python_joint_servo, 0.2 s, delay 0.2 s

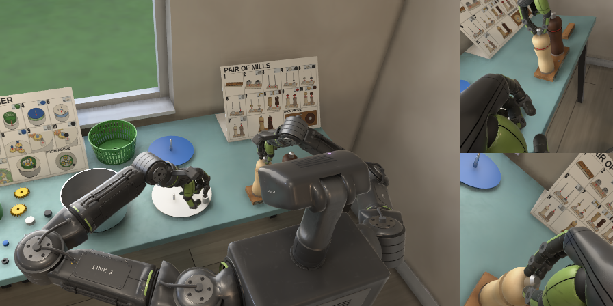R joints 65 36 -48 113 45 -103 54, 511 -153 184, 0 0 -100, 100 -1 0, 11, tips 15 33 124, 24 57 124, 7 61 125, -9 40 59, -21 39 53. L joints 99 62 -87 123 107 -55 24, 371 105 217, -28 -28 -92, -71 70 0, 14, tips 18 -26 107, 17 -68 108, 6 -44 74, -10 -40 66, -22 -39 59. Torso joints 370. Base. Camera -336 341 1079, 68 -29 -67, -34 -94 6
right.servo_j([1.139, 0.621, -0.834, 1.969, 0.789, -1.792, 0.939])
right.gripper.move(0.011)
right.move_thumb(0.015, 0.033, 0.124)
right.move_index(0.024, 0.057, 0.124)
right.move_middle(0.007, 0.061, 0.125)
right.move_ring(-0.009, 0.040, 0.059)
right.move_little(-0.021, 0.039, 0.053)
left.servo_j([1.733, 1.076, -1.526, 2.153, 1.876, -0.954, 0.414])
left.gripper.move(0.014)
left.move_thumb(0.018, -0.026, 0.107)
left.move_index(0.017, -0.068, 0.108)
left.move_middle(0.006, -0.044, 0.074)
left.move_ring(-0.010, -0.040, 0.066)
left.move_little(-0.022, -0.039, 0.059)
torso.move(0.370)
base.move(0.000, 0.000, 0.000)

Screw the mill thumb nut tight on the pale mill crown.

right.servo_j([1.112, 0.704, -0.758, 1.894, 1.079, -1.551, 0.405])
right.gripper.move(0.013)
right.move_thumb(0.015, 0.032, 0.123)
right.move_index(0.024, 0.059, 0.125)
right.move_ring(-0.009, 0.041, 0.059)
right.move_little(-0.021, 0.039, 0.054)
left.servo_j([1.734, 1.077, -1.526, 2.155, 1.875, -0.954, 0.415])
left.move_little(-0.021, -0.039, 0.059)
